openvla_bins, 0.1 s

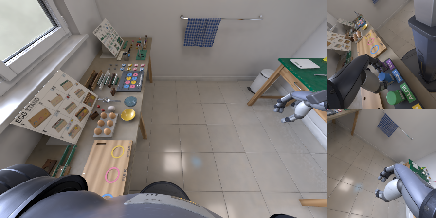R 436 20 439, 0 61 79, 16 -78 60, 29, tips 15 25 124, 23 69 125, 6 69 125, -10 40 66, -22 39 59. L -265 592 362, 3 61 79, -8 79 -61, 33, tips 15 -23 124, 24 -71 125, 6 -71 125, -10 -40 66, -21 -39 59. Base. Head 9 53. Camera 1523, 0 -61 -79

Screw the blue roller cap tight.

128 128 128 128 128 128 77 128 128 128 128 128 128 128 128 128 128 128 128 128 128 128 127 129 128 129 104 97 86 128 128 128 128 128 128 128 128 128 128 128 128 128 128 128 128 128 128 128 128
